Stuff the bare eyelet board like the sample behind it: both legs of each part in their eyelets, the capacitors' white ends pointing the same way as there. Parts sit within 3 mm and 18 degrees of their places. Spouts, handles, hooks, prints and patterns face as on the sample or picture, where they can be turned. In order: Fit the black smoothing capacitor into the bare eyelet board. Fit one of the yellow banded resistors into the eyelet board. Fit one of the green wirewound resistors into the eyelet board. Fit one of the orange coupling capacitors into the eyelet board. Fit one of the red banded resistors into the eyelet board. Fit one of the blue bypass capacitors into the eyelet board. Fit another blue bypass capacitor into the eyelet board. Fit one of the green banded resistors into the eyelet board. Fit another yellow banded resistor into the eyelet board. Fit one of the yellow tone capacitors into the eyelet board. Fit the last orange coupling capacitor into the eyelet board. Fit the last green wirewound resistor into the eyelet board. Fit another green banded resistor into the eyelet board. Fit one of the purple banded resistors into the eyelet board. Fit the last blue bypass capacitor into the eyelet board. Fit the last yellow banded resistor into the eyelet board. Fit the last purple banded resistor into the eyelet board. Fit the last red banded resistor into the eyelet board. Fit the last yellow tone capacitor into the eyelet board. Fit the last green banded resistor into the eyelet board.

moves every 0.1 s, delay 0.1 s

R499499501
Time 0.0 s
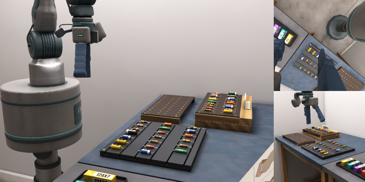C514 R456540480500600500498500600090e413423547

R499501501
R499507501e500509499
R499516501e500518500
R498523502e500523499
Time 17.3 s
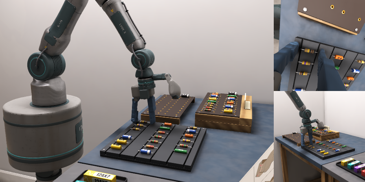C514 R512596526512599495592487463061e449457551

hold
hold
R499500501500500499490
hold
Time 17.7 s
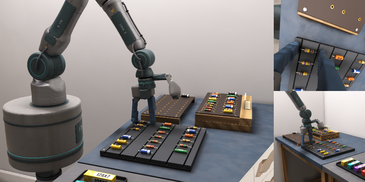C514 R512596526512599495592487463061e449457551

hold
R500500500499500499500
R501501500
hold
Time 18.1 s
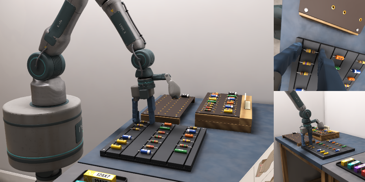C514 R512596526511599495592488463052e449457551

R500500500
R499500501
R499500501500500499492
hold
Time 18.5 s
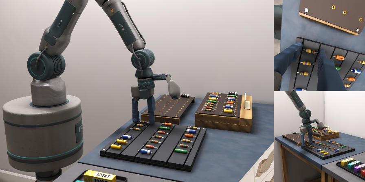C514 R511596526511599496592488464051e449457551

hold
R500500500
R500500500499500498492
hold
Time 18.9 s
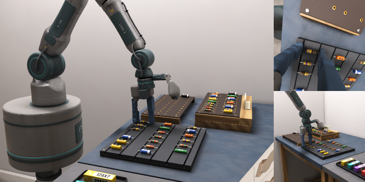C514 R511596526511599496592488463049e449457551

hold
R499499501
R498497501
R498495501500500499504
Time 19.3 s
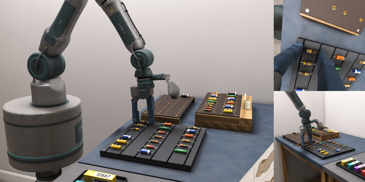C514 R511596526512599495592487464049e448457552

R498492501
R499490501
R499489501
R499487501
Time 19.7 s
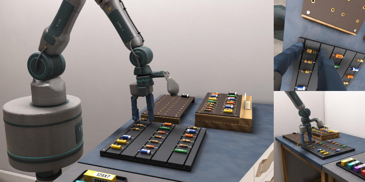C514 R511593527513599495592487463049e446455552

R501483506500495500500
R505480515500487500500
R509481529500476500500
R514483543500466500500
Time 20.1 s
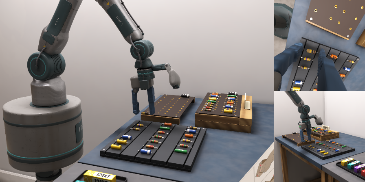C514 R513586533513599497597487481049e442452556

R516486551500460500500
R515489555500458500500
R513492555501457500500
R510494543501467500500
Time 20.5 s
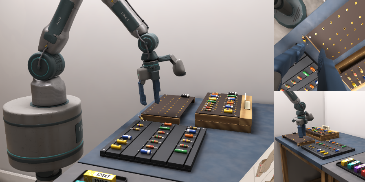C514 R519581552512599503594488533043e443452562

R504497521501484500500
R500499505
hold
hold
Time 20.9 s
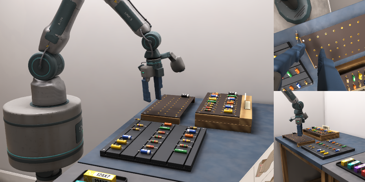C514 R521581560511599506584487553043e444452566

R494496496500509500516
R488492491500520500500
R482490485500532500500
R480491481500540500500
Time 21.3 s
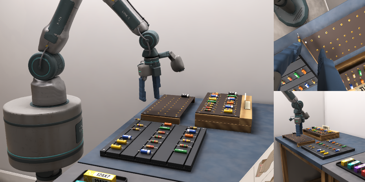C514 R517578556512599503595487529059e439450565

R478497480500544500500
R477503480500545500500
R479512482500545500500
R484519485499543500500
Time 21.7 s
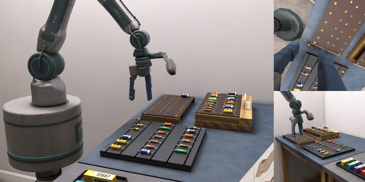C514 R508580548512599496593487465059e434448564

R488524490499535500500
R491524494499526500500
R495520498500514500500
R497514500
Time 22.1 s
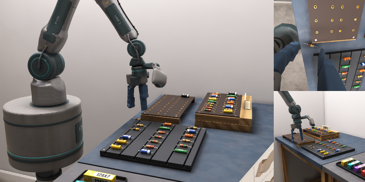C514 R505589545510599491572487432059e439450563

R499507500
R499502500499500500500
hold
R499499501
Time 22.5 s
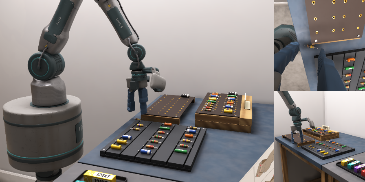C514 R505592545510599491571487431059e442452563

hold
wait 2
R499501500
R498503500500499500500
R498505500
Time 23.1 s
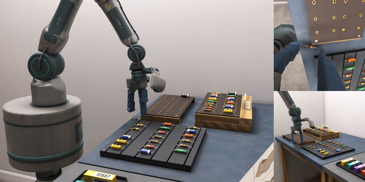C514 R504593545509599491572487432059e443452562

R499505500
R499505500
R499505500
R499505501
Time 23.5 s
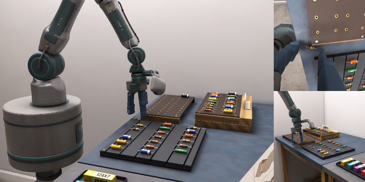C514 R504596544509599491572487432059e445453562

R499504501
R499504501
R499504500
R500505500
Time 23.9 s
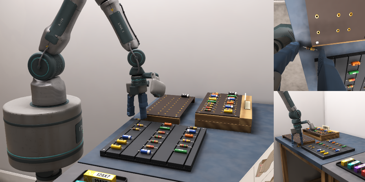C514 R504598545509599491572487432059e447454561

R500505500
R499505500
R499504500
R499503501
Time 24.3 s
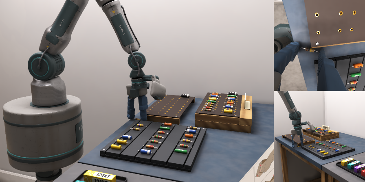C514 R504601544509599491572487432059e449455561

R499502501
R499502501
R499499500
hold
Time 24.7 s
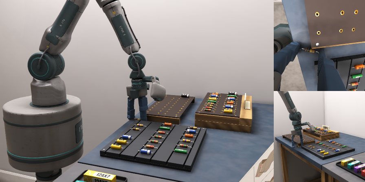C514 R504601545509599491572487432059e450456561

hold
hold
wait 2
R498499502
R496499503500500500488
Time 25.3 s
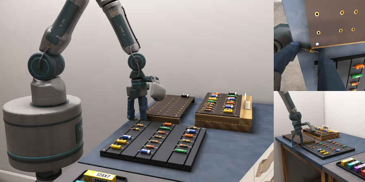C514 R504601545509599491572487432059e449456561

R497499503
hold
hold
hold
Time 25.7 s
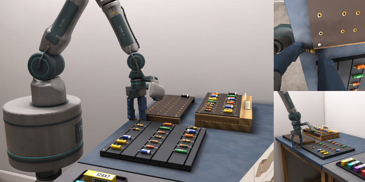C514 R504601545509599491572487432051e449455561

hold
R499499500500500499495
hold
hold
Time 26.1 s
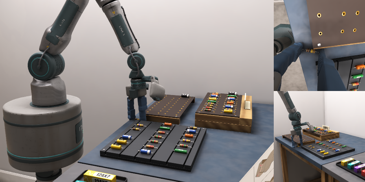C514 R504601545509599491572487432051e449455561

hold
hold
R499500500
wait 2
R499497500
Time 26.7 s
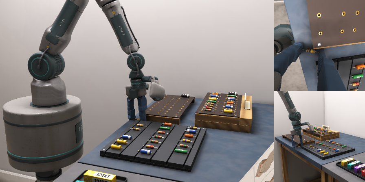C514 R504601545510599491572487432051e449455561

R499494500
R499491500
R499489500
R499487500
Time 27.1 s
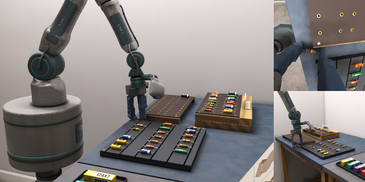C514 R504598545510599491572487432051e447454562

R499484500
R500480500500497500500
R501477498500493500500
R505479486500488500500
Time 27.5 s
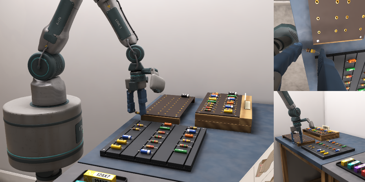C514 R504591545510599492575487436051e440451563

R508484474500485500500
R509492466500484500500
R510498465499485500500
R509504468499487500500
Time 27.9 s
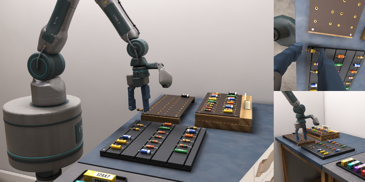C514 R508587532512599494588487454051e440451557

R506509473499490500500
R503511482
R501510491
R500505497
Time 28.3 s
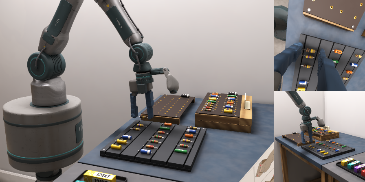C514 R510591523512599495592487462051e445455551

R499501500
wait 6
R499498501
hold
hold
hold
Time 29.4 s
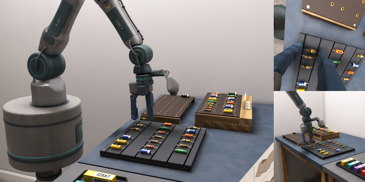C514 R510592523512599495592487462051e445455551

R499500501
R500502501
R500504501500499500500
R500505501
R499505501
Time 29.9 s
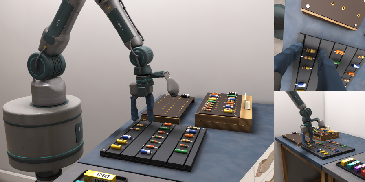C514 R510594523512599495592487463051e447456551

R499504501
R499503501
R499502501
R499501501
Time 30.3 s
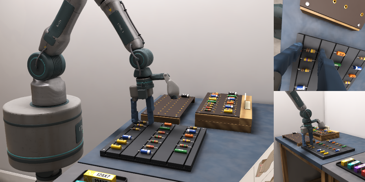C514 R510596523512599495592487463051e448457550

R499501501
hold
hold
R499499501
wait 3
